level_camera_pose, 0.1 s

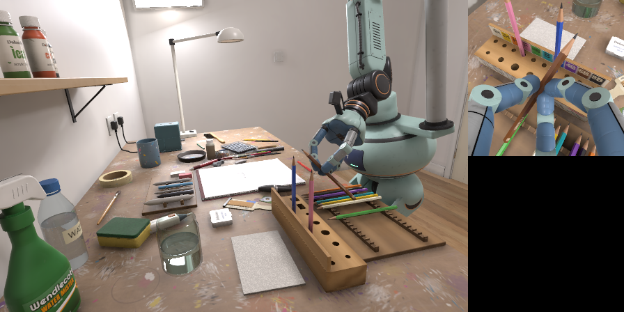R 170 202 514, -61 55 -56, -37 43 82, 4, tips 0 -15 148, 7 3 146, -7 3 146. Base. Camera 328, -2 30 95, 100 7 0
R543550378439555444463543582004t500500500i500500500m500500500 B500500500

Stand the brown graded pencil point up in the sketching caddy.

R538547381416533456463525589000t500509496i494493495m505493496
